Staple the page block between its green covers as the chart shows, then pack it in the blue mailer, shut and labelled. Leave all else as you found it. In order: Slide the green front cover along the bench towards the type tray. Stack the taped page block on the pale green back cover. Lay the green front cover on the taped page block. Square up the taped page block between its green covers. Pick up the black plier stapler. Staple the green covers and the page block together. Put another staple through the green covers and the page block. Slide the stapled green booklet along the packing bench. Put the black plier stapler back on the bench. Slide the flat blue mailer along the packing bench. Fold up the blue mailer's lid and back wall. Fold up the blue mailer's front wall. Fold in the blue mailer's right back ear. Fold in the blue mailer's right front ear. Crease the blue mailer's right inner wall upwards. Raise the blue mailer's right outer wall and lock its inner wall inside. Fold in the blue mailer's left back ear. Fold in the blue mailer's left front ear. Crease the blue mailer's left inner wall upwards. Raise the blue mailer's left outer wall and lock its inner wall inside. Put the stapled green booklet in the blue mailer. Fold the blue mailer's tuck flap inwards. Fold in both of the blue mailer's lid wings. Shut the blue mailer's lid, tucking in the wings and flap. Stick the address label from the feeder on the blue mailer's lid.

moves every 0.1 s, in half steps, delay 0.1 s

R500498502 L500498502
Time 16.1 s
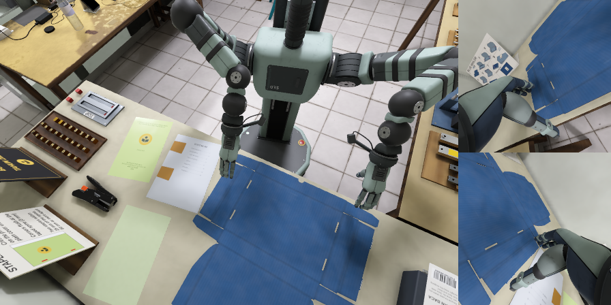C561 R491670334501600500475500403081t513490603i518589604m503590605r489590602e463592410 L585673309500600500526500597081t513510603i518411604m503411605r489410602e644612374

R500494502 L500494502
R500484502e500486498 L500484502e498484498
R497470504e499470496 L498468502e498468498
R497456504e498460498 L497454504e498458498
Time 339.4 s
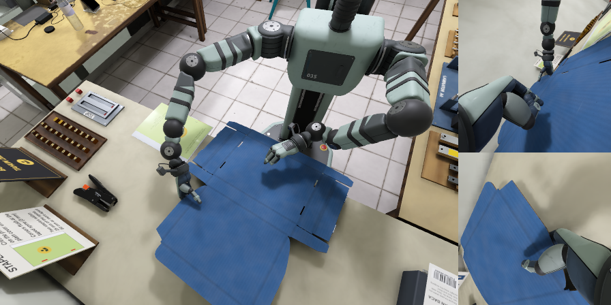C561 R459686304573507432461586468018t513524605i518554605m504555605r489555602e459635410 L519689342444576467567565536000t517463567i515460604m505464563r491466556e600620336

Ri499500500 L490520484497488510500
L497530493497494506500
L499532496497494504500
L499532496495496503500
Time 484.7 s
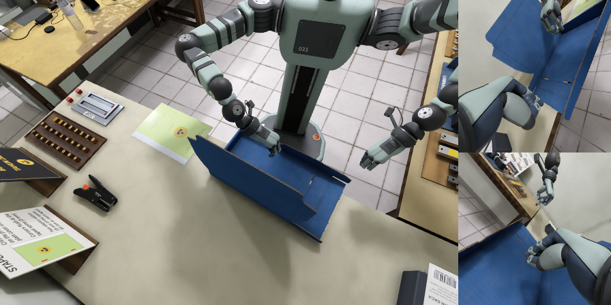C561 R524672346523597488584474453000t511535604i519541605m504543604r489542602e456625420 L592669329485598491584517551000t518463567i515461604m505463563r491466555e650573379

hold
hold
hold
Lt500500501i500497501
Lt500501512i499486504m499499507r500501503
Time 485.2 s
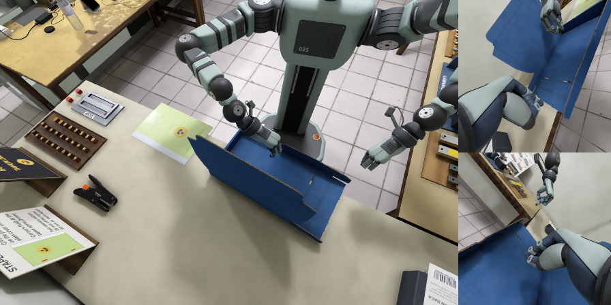C561 R525671346523597488584474453000t511535604i519541605m504543604r489542602e456625419 L592669329485598491584517551000t518463567i515461604m505463563r491466555e651572379

Lt498513530i500469504m499491526r500501518
Lt496537535i501458501m498466540r499481541
Lt496545522i503468498m499455533r498451542
Lt498532507i502479496m499461515r499449526
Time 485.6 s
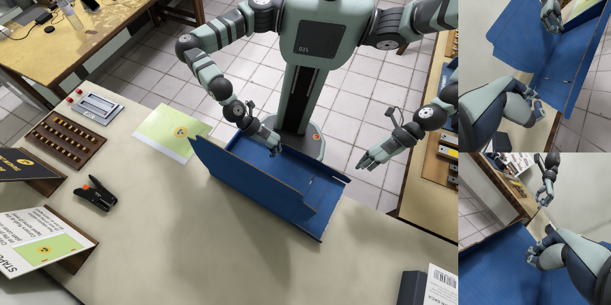C561 R525672346523597488584474453000t511535604i519541605m504543605r489542602e456625420 L592669329485598491584517551019t516475597i514433608m504454590r491466577e651572379

Lt499516499i502488497m500478502
Lt499507499m500488500r500484498
Rt501504499 Lm500494500r500492498
hold
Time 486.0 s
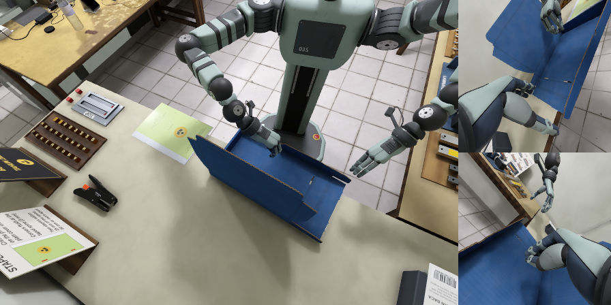C561 R525672346523597488584474453000t511535603i519541605m504543605r489542602e456625420 L592669329485598491584517551081t513510604i517412605m503412606r490413603e651572379

Rt503505499i501504501 Lr500498500
Rt520512496i502525504m499511504r500505502
Rt535522487i505552497m499540506r497528505
Rt536532475i507567481m500570492r496556497
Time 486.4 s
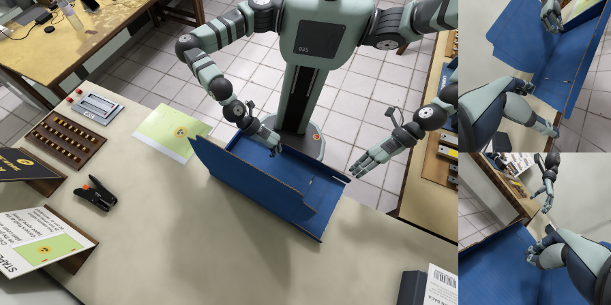C561 R525672346523597488584474453000t523541602i521556608m503550607r489545604e456625420 L592669329485598491584517551081t512510603i517411604m503411606r490410602e651572379

Rt520535467i502556471m501569478r497565482
Rt504531469i499530477m501544477r499546479
Rt496519481i498513487
Rt497508491i498501499m500504496
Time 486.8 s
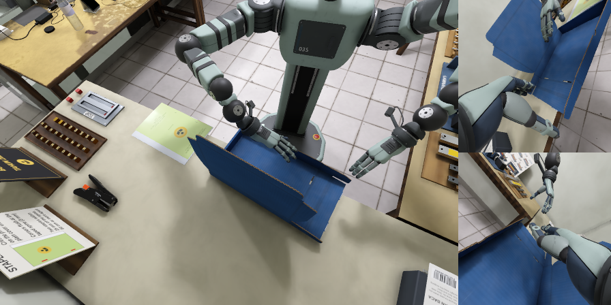C561 R525672346523597488584474453031t553577571i524618584m503622592r485610593e456625420 L592669329485598491584517551081t512510603i517411604m503411606r490410602e651572379

Rt498497504i493482516m500483511r501495504
Rt496483510i491453527m500443516r502463515
Rt487471511i493431521m501418489r505428499
Rt476463502i498441507m502435465r505430467
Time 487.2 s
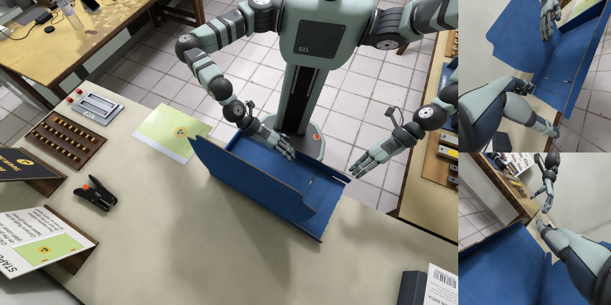C561 R525672346523597488584474453011t547579569i517602598m503603602r486605595e456625420 L592669329485598491584517551081t512510603i517411604m503411606r490410602e651572379

Rt476470495i500464498m502468460r504457458
Rt483480496
Rt493491498i500497499r501498492
Rt496497498r500500495
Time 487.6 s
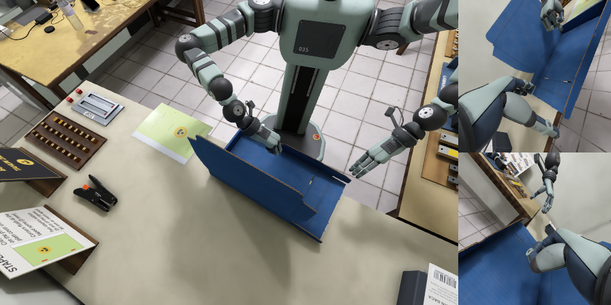C561 R525672346523597488584474453000t522540571i514542605m505537564r492533560e456625420 L592669329485598491584517551081t512510603i517411604m503411606r490410602e651572379

R496514499498508498500t499499497 L486504482
R488544496497522495500t499499499r500501496 L461512446500498498500
R481566493495530493500t499499499 L441520419
R477572493493534493500t499500498r500500499 L432522412500498498500
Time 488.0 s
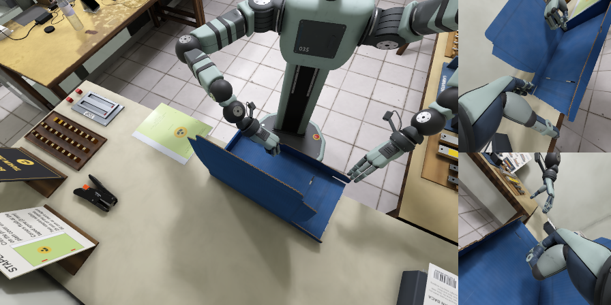C561 R524676345523596485580473447000t520537570i514540605m505536563r492534556e455628422 L589670324485599491584517551081t512510603i517411604m503411606r490410602e646574374

R482566496493526495500 L432522412500496500500
R494558501496512497500t499500498 L436520412500496500500
R500550502e508534501 L437520414
R502548502 L438520412500496498500
